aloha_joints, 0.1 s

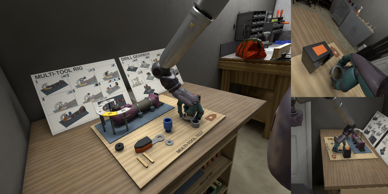R joints 24 75 33 79 128 -78 1, 481 -95 30, 0 0 -100, -88 -48 0, 49, tips 15 13 124, 24 76 125, 6 76 125, -10 40 64, -21 39 58. Torso joints 855. Base. Camera 106 313 373, 81 -44 -40, -52 -85 -12
[0.426, 1.312, 0.572, 1.381, 2.232, -1.366, 0.011, 0.51, 0.015, 0.013, 0.124, 0.024, 0.076, 0.125, 0.006, 0.076, 0.125, -0.010, 0.040, 0.064, -0.021, 0.039, 0.058, 0.855, 0.000, 0.000, 0.000]

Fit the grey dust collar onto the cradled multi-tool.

[0.376, 1.256, 0.599, 1.410, 2.192, -1.400, -0.058, 0.35, 0.017, 0.037, 0.120, 0.023, 0.063, 0.123, 0.006, 0.063, 0.122, -0.010, 0.040, 0.061, -0.020, 0.039, 0.056, 0.855, 0.000, 0.000, 0.000]
